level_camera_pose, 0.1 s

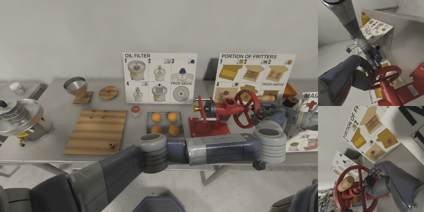R 448 487 389, -99 9 11, 13 50 86, 26, tips 14 26 124, 23 67 125, 6 66 125, -10 43 56, -22 42 51. L 389 443 314, 1 51 86, -100 0 1, 12, tips 15 -34 123, 23 -61 125, 6 -61 125, -10 -42 56, -22 -42 51. Base. Head 0 50. Camera 1477, 0 77 64, 100 0 0
R612622347401509511513550586026t500500500i500500500m500500500r500500500l500500500 L597611329501551586400500501012t500500500i500500500m500500500r500500500l500500500 B500500500 E500500

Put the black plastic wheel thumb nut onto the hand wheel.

R612622347401509511514550586011t502522493i498486496m500492497 L597608330501561579400500501000t503470487i498517493m500514493r500500501l501501501
